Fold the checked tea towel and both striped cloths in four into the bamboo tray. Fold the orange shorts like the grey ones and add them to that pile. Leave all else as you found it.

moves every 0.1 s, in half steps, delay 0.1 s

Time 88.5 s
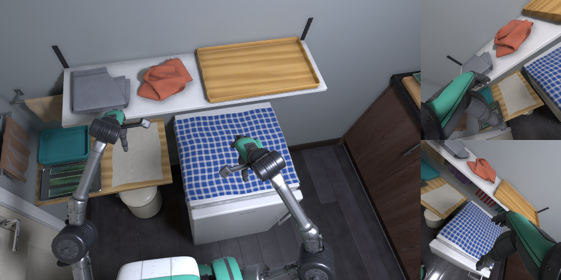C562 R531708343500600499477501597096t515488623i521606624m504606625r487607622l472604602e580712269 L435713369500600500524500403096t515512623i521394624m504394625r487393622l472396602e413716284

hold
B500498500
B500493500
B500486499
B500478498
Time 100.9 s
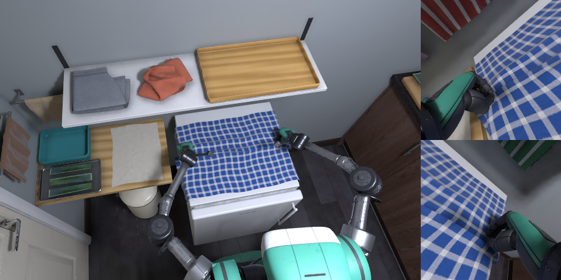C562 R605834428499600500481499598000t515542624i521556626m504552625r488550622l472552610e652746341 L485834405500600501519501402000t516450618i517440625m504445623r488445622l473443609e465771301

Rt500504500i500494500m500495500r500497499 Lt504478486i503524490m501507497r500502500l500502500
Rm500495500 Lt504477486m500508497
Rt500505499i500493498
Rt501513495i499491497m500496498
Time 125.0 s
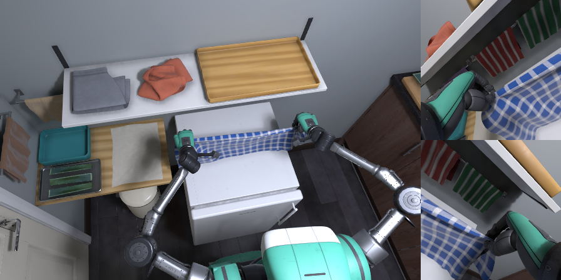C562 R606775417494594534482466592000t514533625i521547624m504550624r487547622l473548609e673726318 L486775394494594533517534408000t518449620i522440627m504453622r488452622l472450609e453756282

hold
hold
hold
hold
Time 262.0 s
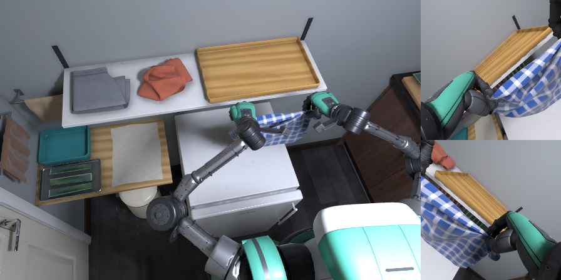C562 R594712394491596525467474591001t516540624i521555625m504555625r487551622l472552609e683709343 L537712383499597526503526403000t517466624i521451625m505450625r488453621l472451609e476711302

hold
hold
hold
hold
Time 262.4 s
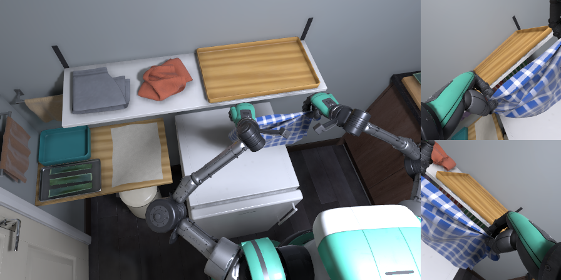C562 R594712394491596525467473591001t516540624i521555625m504555625r487551622l472552609e683709343 L537712383499597526503526403000t517466624i521451625m505450625r488453621l472451609e476711302

hold
hold
hold
hold
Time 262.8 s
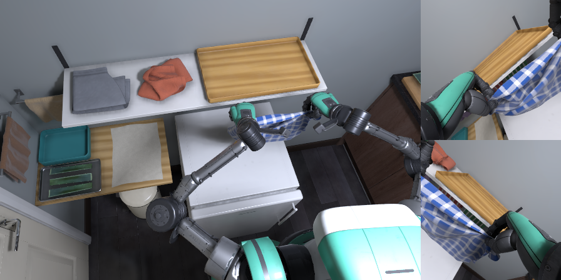C562 R594712394491596525467473591001t516540624i521555625m504555625r487551622l472552609e683709344 L537712383499597526503526403000t517466624i521451625m505450625r488453621l472451609e476711302

hold
hold
hold
hold
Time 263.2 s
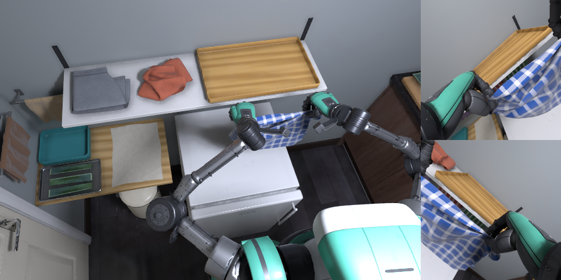C562 R594712394491596525467474591001t516540624i521555625m504555625r487551622l472552609e683709344 L537712383499597526503526403000t517466624i521451625m505450625r488453621l472451609e476711302

hold
hold
hold
hold
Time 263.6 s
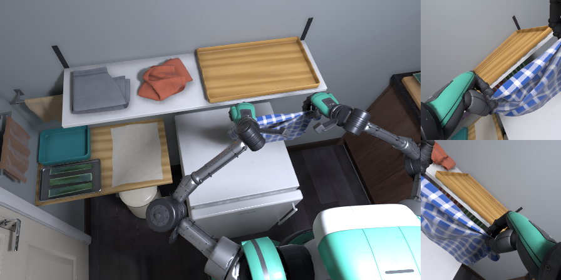C562 R594712394491596525467473591001t516540624i521555625m504555625r487551622l472552609e683709343 L537712383499597526503526403000t517466624i521451625m505450625r488453621l472451609e476711302

hold
hold
hold
hold
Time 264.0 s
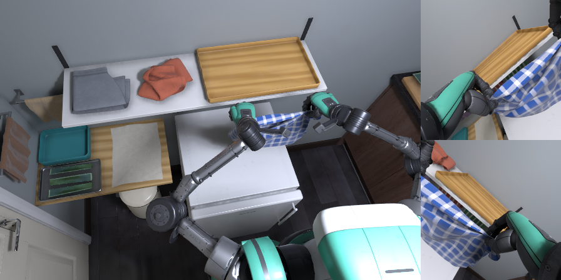C562 R594712394491596525467473591001t516540624i521555625m504555625r487551622l472552609e683709343 L537712383499597526503526403000t517466624i521451625m505450625r488453621l472451609e476711302

hold
hold
hold
hold
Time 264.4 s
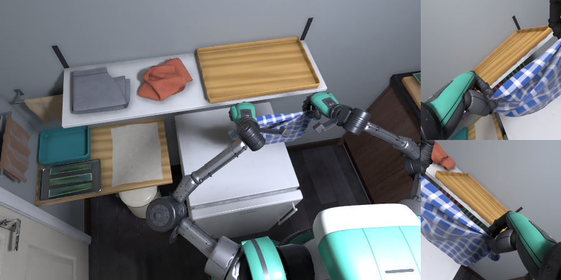C562 R594712394491596525467473591001t516540624i521555625m504555625r487551622l472552609e683709343 L537712383499597526503526403000t517466624i521451625m505450625r488453621l472451609e476711302

hold
hold
hold
hold
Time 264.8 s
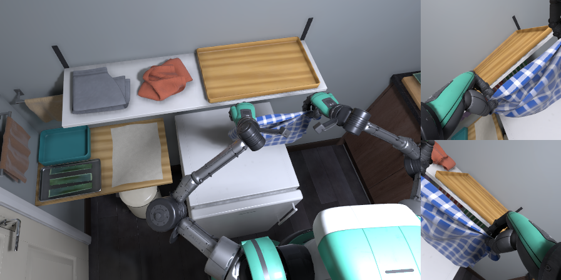C562 R594712394491596525467473591001t516540624i521555625m504555625r487551622l472552609e683709343 L537712383499597526503526403000t517466624i521451625m505450625r488453621l472451609e476711302

hold
hold
hold
hold
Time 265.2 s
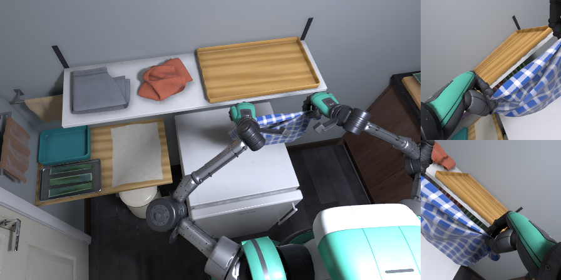C562 R594712394491596525467473591001t516540624i521555625m504555625r487551622l472552609e683709343 L537712383499597526503526403000t517466624i521451625m505450625r488453621l472451609e476711302

hold
hold
hold
Le490478489
Le484454481
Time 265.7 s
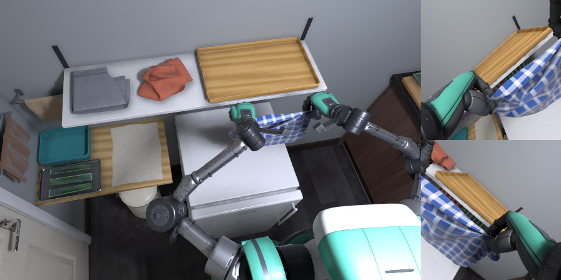C562 R594712394491596525467473591001t516540624i521555625m504555625r487551622l472552609e683709343 L537712383499597526503526403000t517466624i521451625m505450625r488453621l472451609e476710302

Re498500501 Le485446478
Le490448480
Le493452481
Le495450480
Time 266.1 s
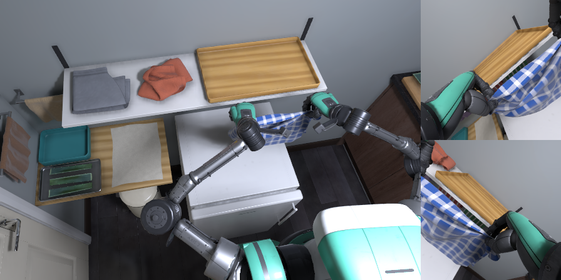C562 R594712394491596525467473591001t516540624i521555625m504555625r487551622l472552609e683709344 L537712383499597526503526403000t517466624i521451625m505450625r488453621l472451609e474701298

Le498452481
Le500452482
R500496500 L502496499e502460486
R502488499503500501500 L502488499503500501500
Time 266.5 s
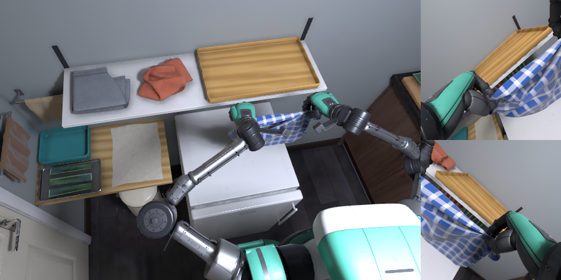C562 R594712394491596525467473591001t516540624i521555625m504555625r487551622l472552609e683709344 L537713383499597526503526403000t517466624i521451625m505450625r488453621l472451609e473691294

R502480499505500502500 L502480499504500500500
R502470499505500502500 L502470499507500501500
R503460501508500503500 L503460501509500500500
R504452500511502504500 L504452500512500501500
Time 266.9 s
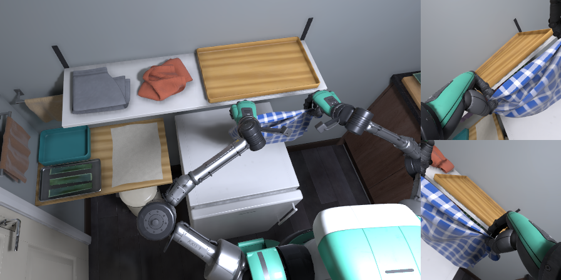C562 R595708394490596528467471590001t516540624i521555625m504555625r487551622l472552609e682708344 L537709383499596529503529404000t517466624i521451625m505450625r488453621l472451609e473688293

R505448502511502504500 L505448502512500501500
R504448503511500504500 L504448503513500500500
R503450505513500505500 L503450505513498500500
R503452507513502505500 L501452506513498500500
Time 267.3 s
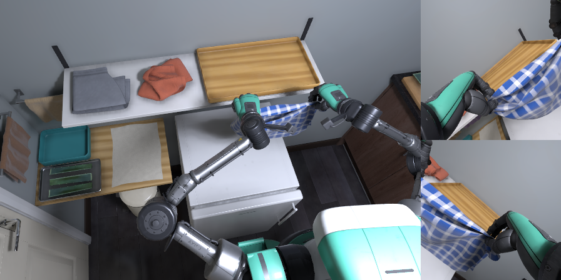C562 R595698395488593535469463588001t516540624i521555625m504555625r487551622l472552609e682705344 L538698384499593537503537407000t517466624i521451625m505450625r488453621l472451609e474686293

R503452507512502506500m500497499 L502452508513500500500e506482499
R502454508511500504500 L502454508513500500500
R502456508512500503500 L502456508512500501500i499507497
R502458508513502505500 L502458508512500501500
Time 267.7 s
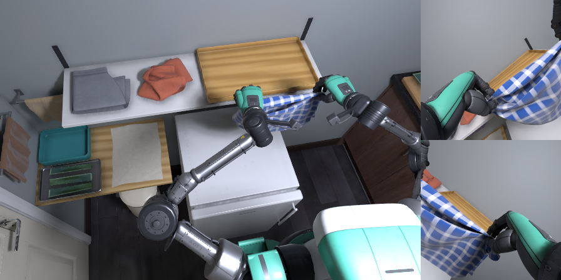C562 R596688397485589543471455584001t516540624i521555625m504555625r487551622l472552609e681702344 L538688386498589545504545411000t517466624i521451625m505450625r488453621l472451609e475683293

R501458511512502506500 L500458509513498500500
R499460512512500506500e497484499 L499460512513498500500
R498460514513500505500 L498460514515500499500
R498460519515502504500 L498460519516500501500
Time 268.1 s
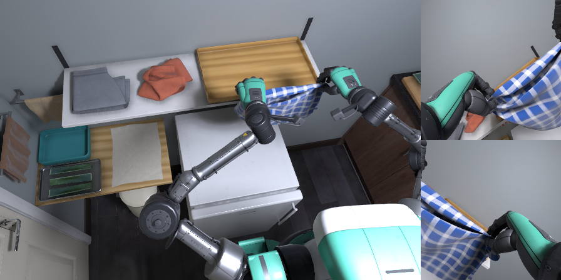C562 R596679399483585550473447580001t516540624i521555625m504555625r487551622l472552609e680700344 L538679389497585553504553415000t517466624i522451625m504450626r488453621l472451609e476681294

R496456524515500504500 L496456524516498501500e507486505
R495458531514500506500 L495458531514498502500
R493460537514500506500 L493460537516500501500
R492466539515502504500 L492466539516500501500
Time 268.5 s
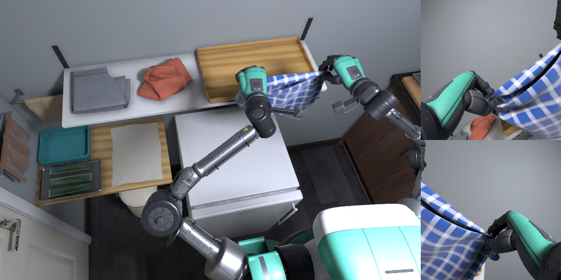C562 R595670405480578559475438574001t516540624i521555625m504555625r487551622l472552609e679698345 L537670394496578562504562422000t517466624i522451625m504450626r488453621l472451609e478679295

R491470542515502504500 L491470540515500499500
R491474542516502506500 L491474540515498499500
R491482540514500506500 L491482542516498501500
R492490539513500505500 L493490541514500502500
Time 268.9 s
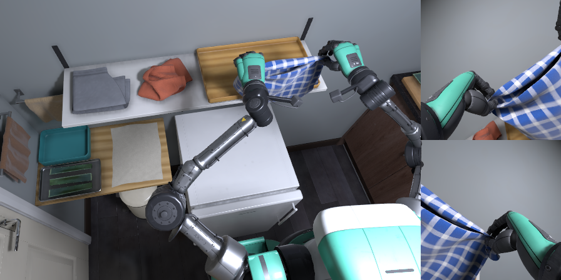C562 R593663414479571567478430568001t516540624i521555625m504555625r487551622l472552609e675697347 L536664403496571570504570429000t517466624i522451625m504450626r488453621l472451609e480680299

R493496541513500505500 L493496541513500500500
R491498542511500504500 L493500541512500501500e509504514
R492500544511502504500 L490502545512498501500
R493502546511502504500 L490500545512498501500
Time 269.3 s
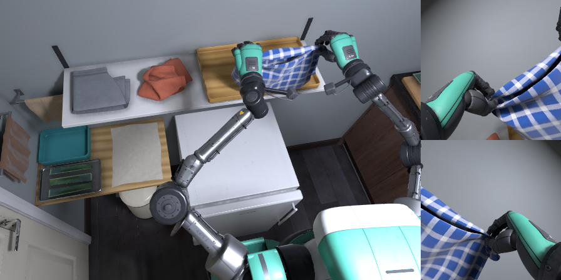C562 R591662423477565573480424561001t516540624i521555625m504555625r487551622l472552609e673699348 L534662412495565576504576435000t517466624i522451625m504450626r488453621l472451609e482681302

R491502546511500504500 L491502546511500499500
R491500546511500504500 L491500546511500499500
R491500546511502504500 L492500548509500500500
R490500549511502504500e478498509 L492500548510498502500
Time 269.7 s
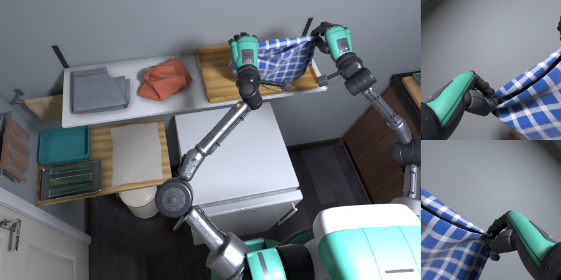C562 R589662433476559577482419556001t516540624i521555625m504555625r487551622l472552609e669702350 L532662422494559581504581441000t517466624i522451625m504450626r488453621l472451609e484683307

R490500549510500502500 L490500547512498501500
R490498547510500502500 L490500547512500501500
R492504548509500505500 L490504547511500499500
R492500548509500505500 L492500548511500499500
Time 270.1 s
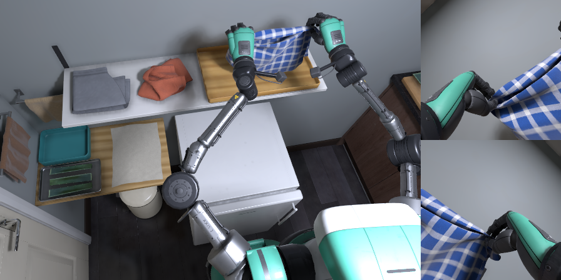C562 R587662444475553581484415550001t516540624i521555625m504555625r487551622l472552609e664702351 L530662432493553585504585447000t517466624i522451625m504450626r488453621l472451609e488685312

R492498548511502504500 L492498548512498501500
R491498546511502504500 L492500548510498502500e534504524
R491502546511502504500 L491504546509498500500
R492504548510502502500 L490504547509498500500
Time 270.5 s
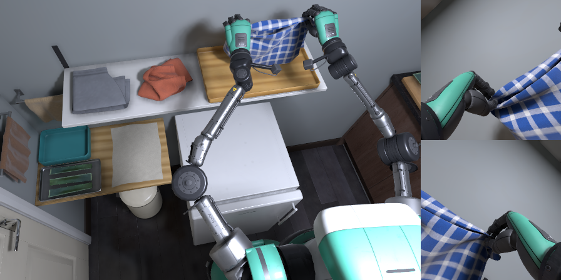C562 R585662454475547585487412545001t516540624i521556625m504555625r487551622l472552609e657703353 L528662443493547588504588453000t517466624i522451625m504450626r488453621l472451609e495687317

R490502549510500502500 L490502549511500499500
R490508547508500503500 L490508549510500502500
R490512547509502505500 L491512546510498502500
R491512546509502505500 L491514546509498500500
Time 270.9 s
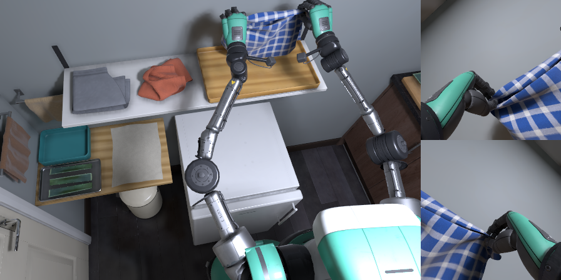C562 R583663465474541587488409539001t516540624i521556625m504555625r487551622l472552609e648703354 L526663454492541591503591459000t517466624i522451625m504450626r488453621l472451609e503690323

R492514544508502503500 L492516544509498500500
R494514538510502502500 L492518539509498500500
R495518531 L493522532507498501500
R497524526 L494522525
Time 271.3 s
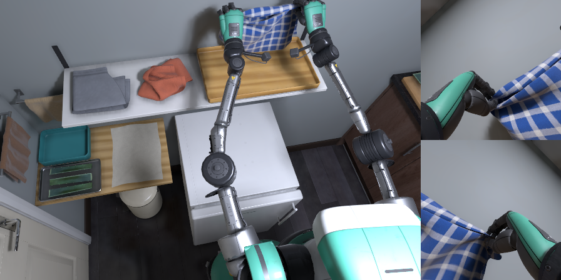C562 R582666474474535590491406534001t516540624i521556625m504555625r487551622l472552609e636702354 L524667463491535593504594465000t517466624i522451625m504450626r488453621l472451609e516695329

R500520518503502501500 L496522515
R499518512 L497518508e549492505
R498514505500500500500 L497514504e541490502
Le525492501
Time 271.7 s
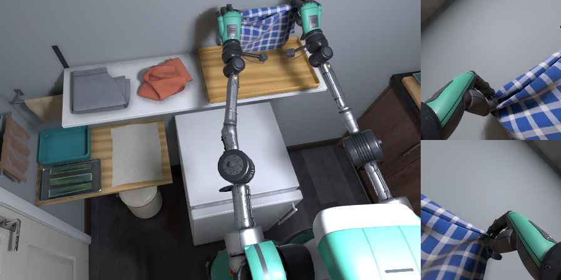C562 R581671479474534591491406533001t516540624i521556625m504555625r487551622l472552609e627699352 L523672467491534593503594466000t517466624i522451625m504450626r488453621l472451609e528695332

hold
R502498499
hold
hold
